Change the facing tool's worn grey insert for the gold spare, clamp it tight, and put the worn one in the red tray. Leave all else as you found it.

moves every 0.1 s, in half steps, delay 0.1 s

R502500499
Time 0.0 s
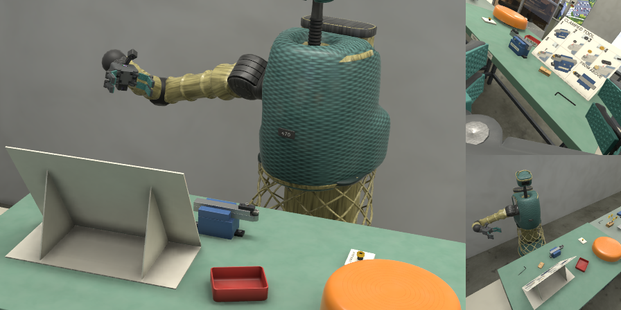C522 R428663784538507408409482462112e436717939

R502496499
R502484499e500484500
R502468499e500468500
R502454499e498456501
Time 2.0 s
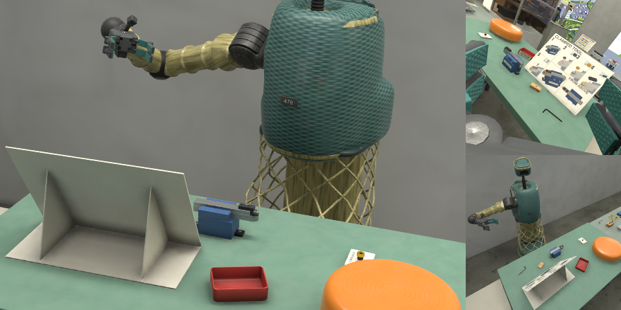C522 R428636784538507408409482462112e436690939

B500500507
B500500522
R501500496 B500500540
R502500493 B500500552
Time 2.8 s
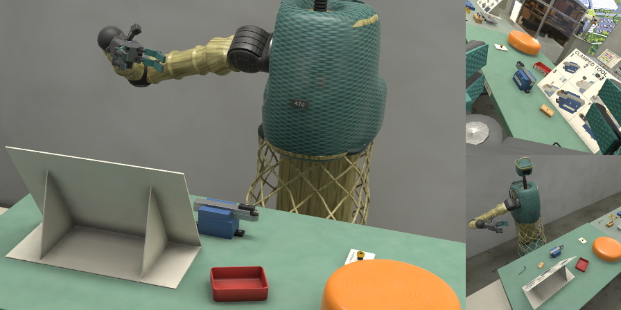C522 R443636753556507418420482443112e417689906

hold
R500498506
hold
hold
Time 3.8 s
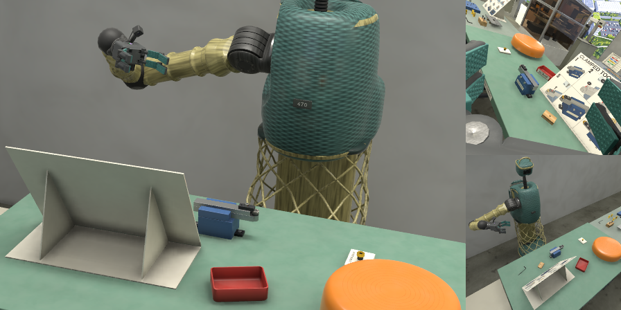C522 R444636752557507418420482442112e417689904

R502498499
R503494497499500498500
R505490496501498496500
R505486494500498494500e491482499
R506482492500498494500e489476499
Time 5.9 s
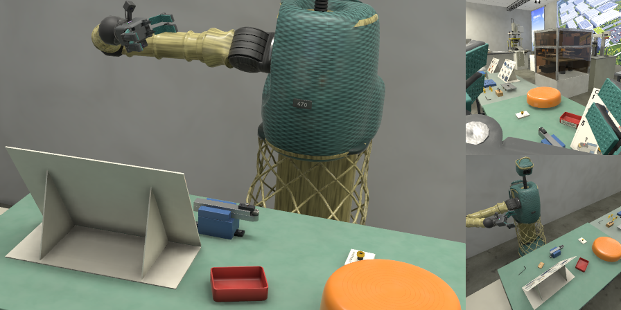C522 R453604726561480423431535436112e397651883

R517476434518500469500
R520482429518502469500
R522488424520502469500
R526496423524502469500
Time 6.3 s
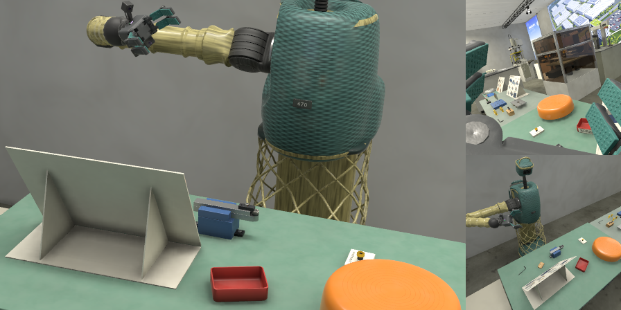C522 R457600710557477421442558442112e393639869

R529506420526502469500e485462425
R535514418528502468500e487472418
R542524413534502466500
R550528417535500466500
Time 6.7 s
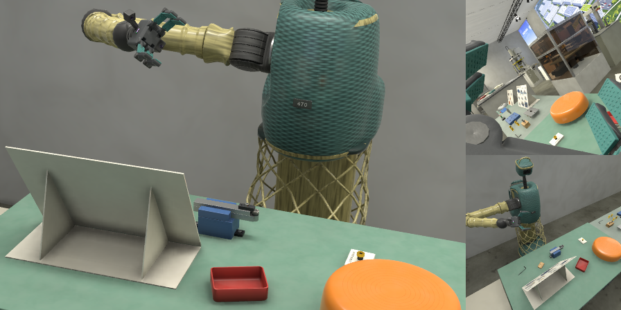C522 R464603692551482416459581458112e390631851

R555530428535498466500
R561536435538496467500
R567542439539496469500e502494411
R573546446539494469500e504510411
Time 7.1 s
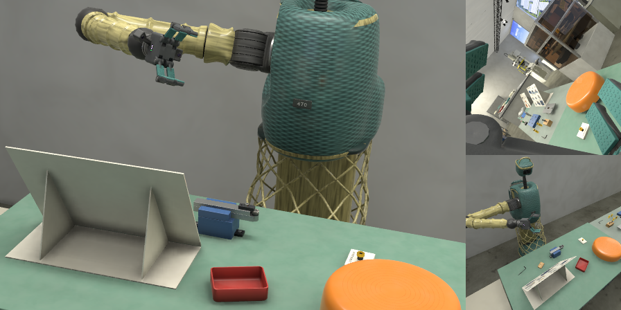C522 R476611678551493414482597482112e390628832

R579556452540492468500e506512412
R584556459543490470500e510514411
R590556468544488472500e512520412
R597560476544486474500e515524414
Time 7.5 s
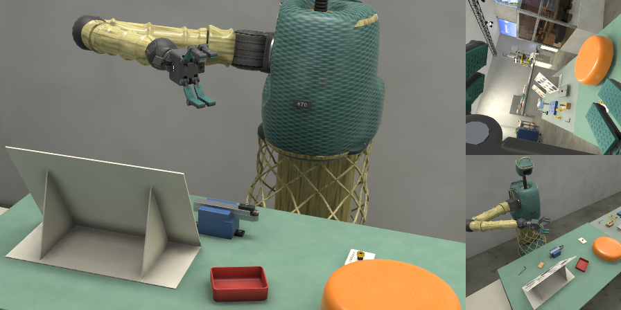C522 R494623668558508419505599513112e392631813

R599560482545486476500e519530412
R599562488547486481500e520526416
R593566490548486491500e524514417
R578566488544488505500e529494420
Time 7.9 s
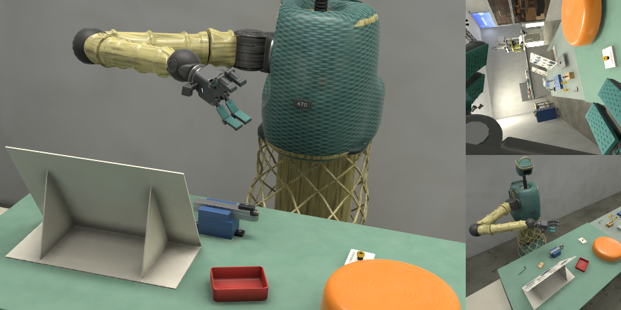C522 R515637665567525431515587547112e397636794

R558566486540492519500e532480423
R539562486534496529500e534470429
R525560486534498534500e536458434
R515552489530500535500e536456441
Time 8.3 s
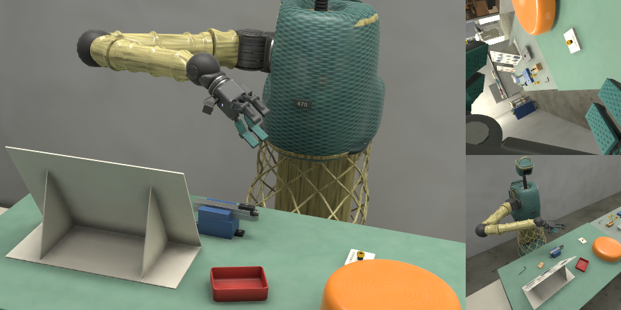C522 R524651662563554444499573569112e404631779

R510546493528500535500e537454444
R505540496527502533500e538452448
R500532500525502534500e538454453
R496526501523502533500
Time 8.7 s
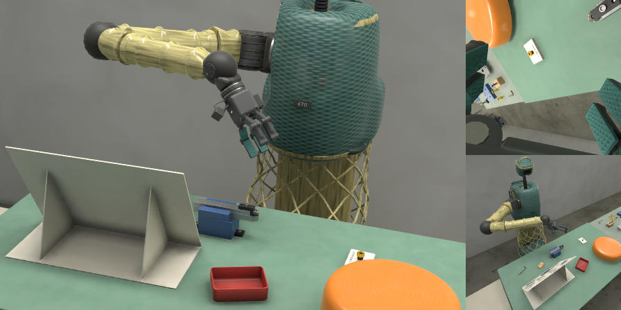C522 R525660661547577457483555582112e411622768

R494522502520502531500
R492518502518504530500
R491512505517504528500e535466466
R489506504517504526500
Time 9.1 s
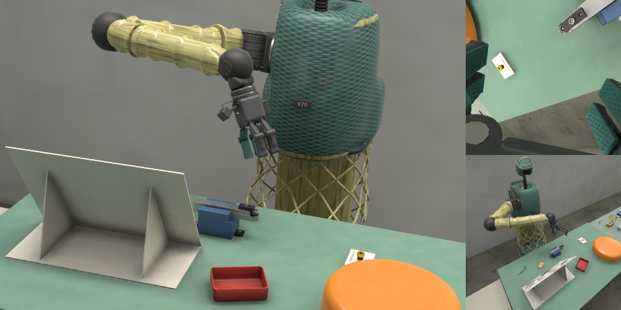C522 R524664661528591468475539589112e419613761

R489506504514504525500
R491502505513504523500
R491500505510504520500
R491498505508504518500e522482483
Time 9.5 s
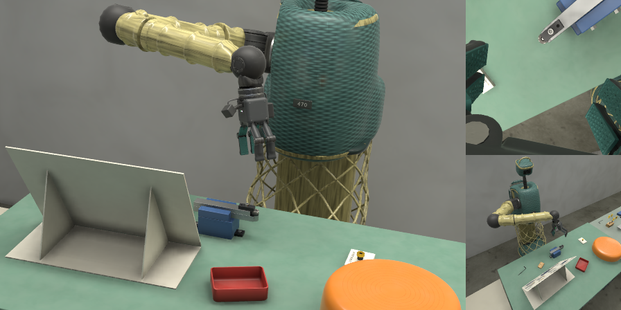C522 R521665662512597477472526593112e425607756

R490496503507502517500
R493498504508502512500
R495498504505502509500
R497498503502502508500
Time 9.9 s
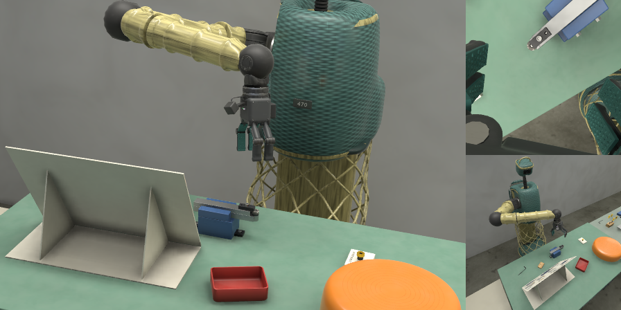C522 R519664663502598482472518594112e428604754

R498496501502502506500
hold
hold
hold
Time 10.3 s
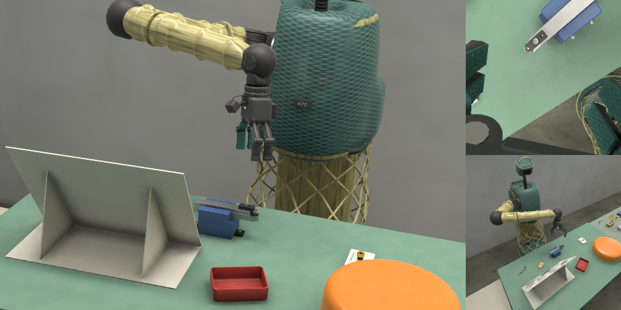C522 R519664663500598482472517595112e429603753

hold
R501518489506504500486
R501538477514510498462
R501556462518514498500
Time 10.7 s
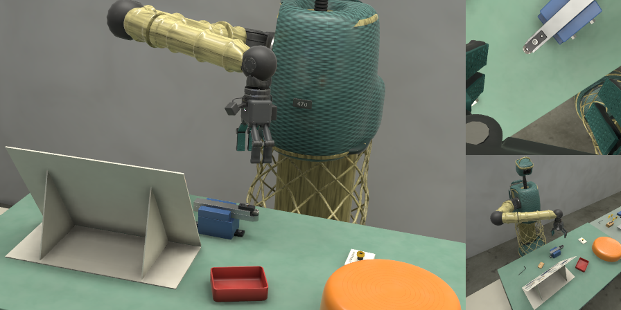C522 R519668661500599487476512596098e431605750

R501562458520516498465
R502552466516512499500
R501534477511508501500e521526473
R499518490504504501500
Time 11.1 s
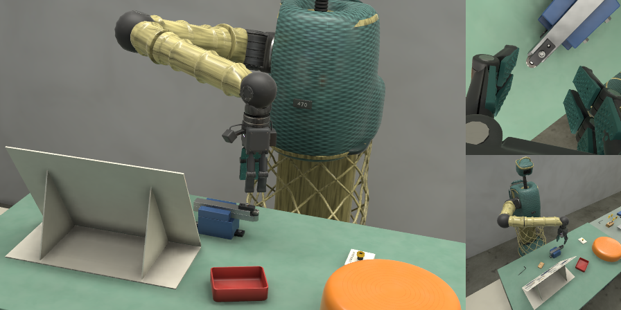C522 R519679654500600500485500599064e438611742

R499510498
R501506502
R501504502
R500502500
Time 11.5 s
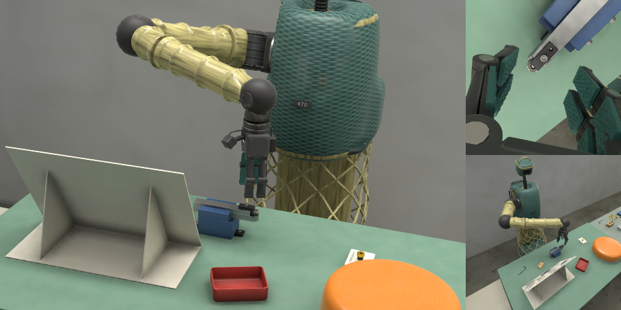C522 R519680653500600500485500599064e438612741

hold
hold
hold
R504518499500502500471
R508536498500502500460
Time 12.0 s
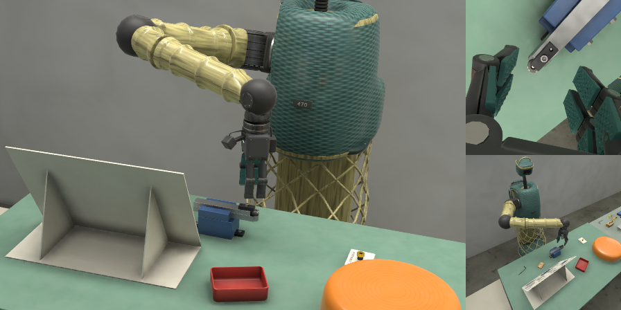C522 R519682653500600500486500599064e438612741

R508542498500500500460
R504532499500500500468
R503524501
R503518501
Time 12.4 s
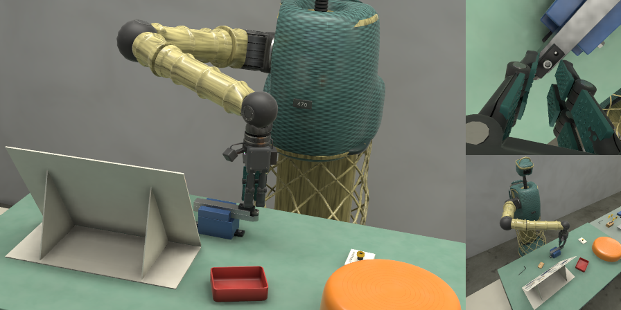C522 R520689653500600500486500599020e439616739

R502510499
R500506500
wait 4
R500502500
R500498500499500498490
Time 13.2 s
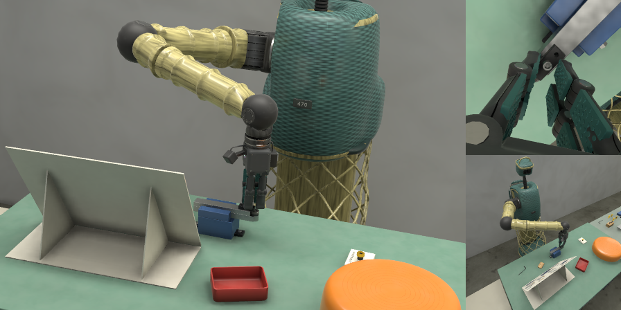C522 R520690653500600500486500599020e439616739

R500498500499500498490
R500500500500500500485
hold
R500500500500492500500
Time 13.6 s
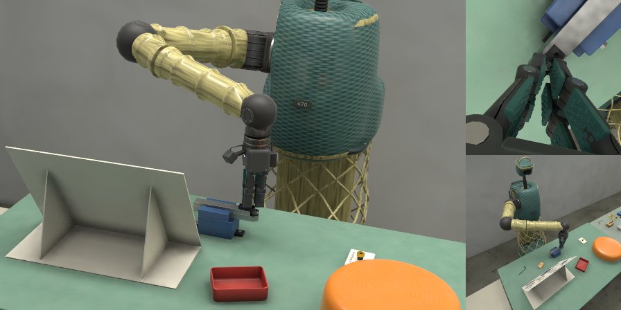C522 R520690653500600500486500599008e438616740

R500500506500456500500
R497500509500416500500e487518506
R495500510502398499500e485522507
R493500511502398499500e487518506
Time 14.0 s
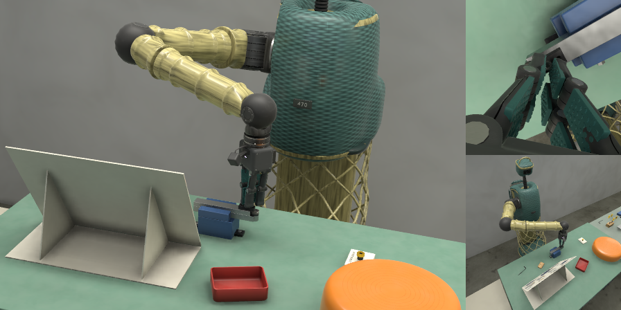C522 R520690655500600500439500579008e436618741

R492500507502400499500e489516505
R489500505502398499500e489516505
R489500504500398500500e489516505
R488500502500398500500e489516505
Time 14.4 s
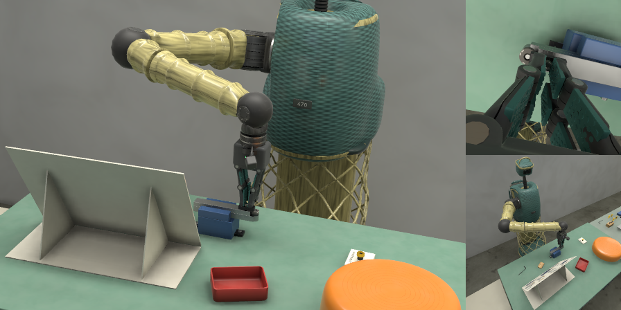C522 R517690656500600500401500516008e434622742

R489500499500398500500
R489500497502398499500
R490500495502398499500
R491500492500398500500e496514501
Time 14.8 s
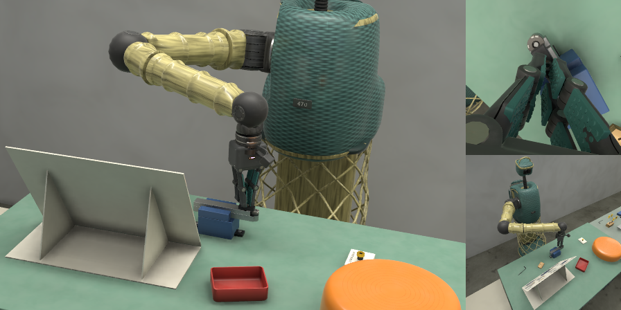C522 R514689656500600500417500444008e432624743

R493500490500398500500e497520499
R495500489500398500500
R498500488499398498500
R500500487499398498500
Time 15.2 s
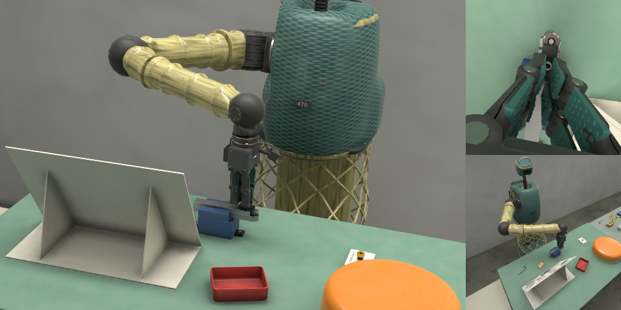C522 R513689653500600500479500402008e432627742

R502500487500400500500
R504500486500398500500e508514491
R507500487500398500500e508514491
R509500489499398498500e508512491
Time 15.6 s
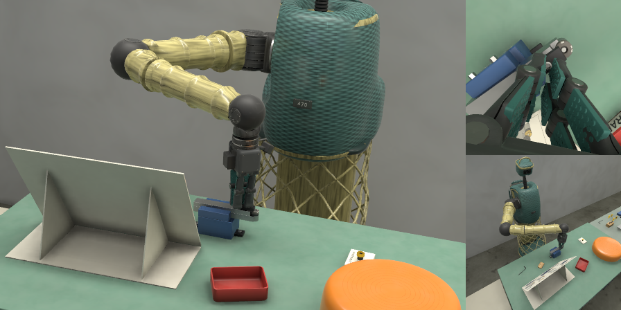C522 R513689651500600501552501414008e434629740

R512500490499398498500e508512491
R512500492499400498500e506508494
R513500496499400498500e506506494
R516500497499396498500e506508494
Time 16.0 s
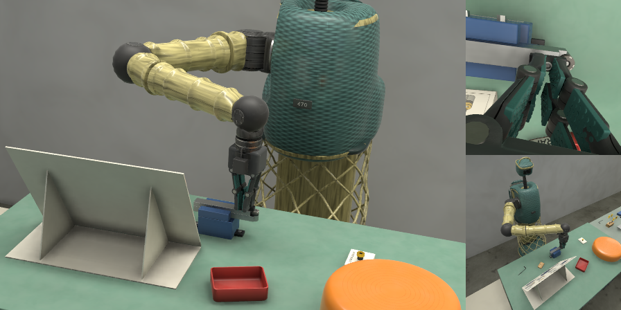C522 R515689649500600500596500473008e436631739

R515500500499394498500e505512494
R515500502499398498500e505512494
R514500504499406498500e501510497
R509500503499434498500
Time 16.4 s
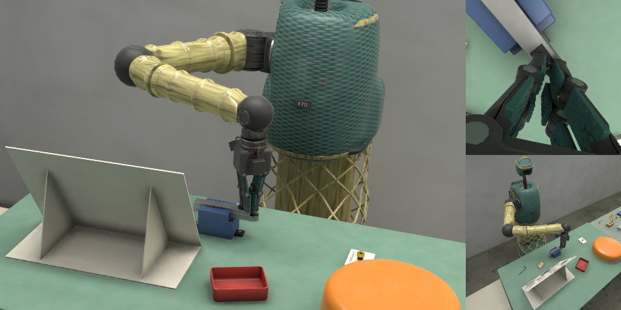C522 R518689649500600500589500546008e437633738

R507500502502462499510
R504500501502482499509
hold
hold
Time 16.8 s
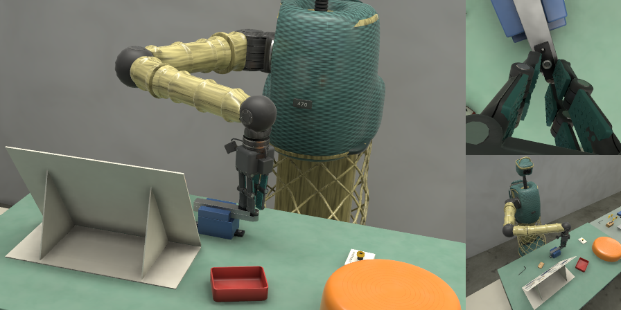C522 R519689649500600501579500562017e437633737

hold
hold
R500500500
hold
hold
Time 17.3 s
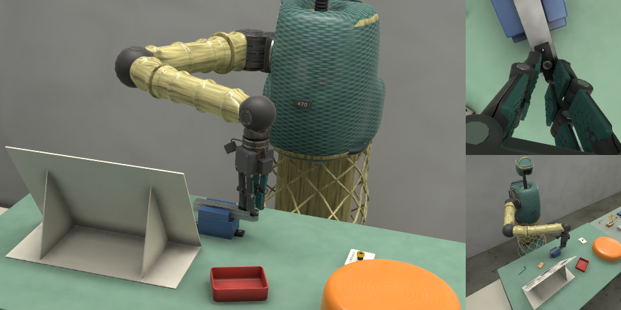C522 R519690649500600501579500562017e437633737

R495498497498544501500
R491496497498586501500
R489496497500604500500e497496503
R487498498500606500500
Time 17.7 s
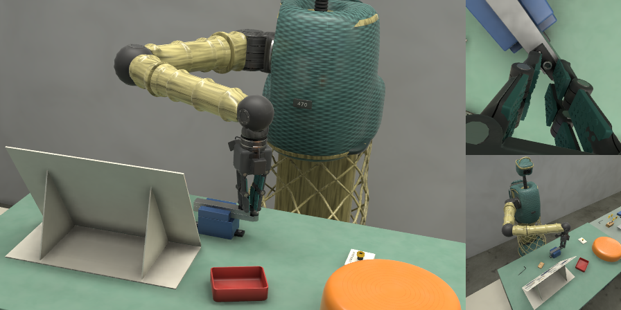C522 R517689649500600500599500515017e436632738

R487500500500604500500
R489500504500604500500
R490500507501604502500e494494506
R490500509501602502500e490496509
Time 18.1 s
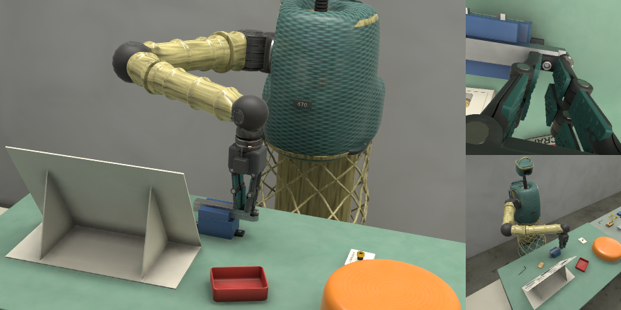C522 R514689649500600500581500442017e435630739

R492500509498602501500e490494509
R493498511498600501500e490492509
R495498512500600500500e490494509
R500500513500600500500
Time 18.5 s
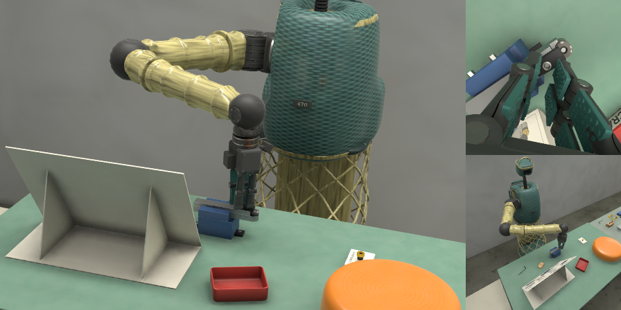C522 R513689652500600500519500402017e433629742

R502502514500600500500
R504500513500600500500
R506498513500600500500e497488505
R507498510500600500500e499494503
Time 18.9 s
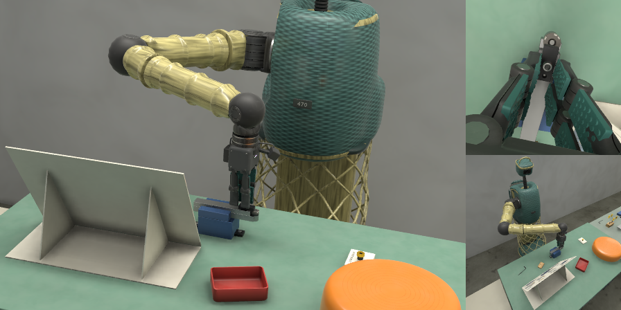C522 R514689654500600500448500415017e432626743

R509500510501600502500e502494499
R511500507501600502500
R512500505500600500500
R513498502500600500500
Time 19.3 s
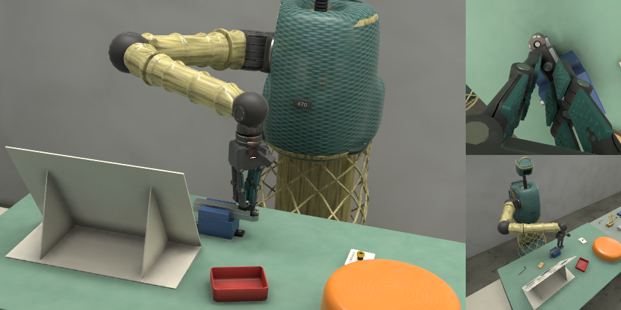C522 R516689656500600500404500473017e433623743

R513498502500600500500
R512500498500600500500e507492496
R513500496498600501500e510492493
R513500494501602502500e514486491
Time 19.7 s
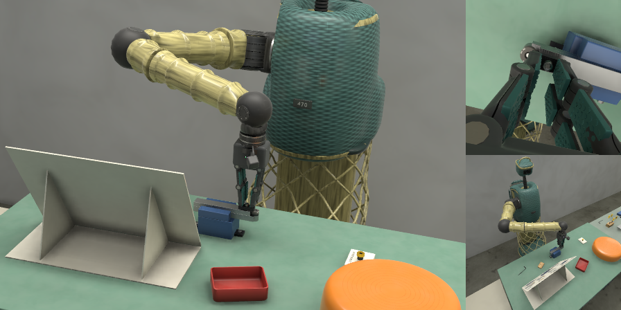C522 R518689656500600500411500545017e435621742

R510498493501604502500e516482491
R509498489500606500500e513484494
R507500487498604501500e513482494
R503500489498604501500e513482494
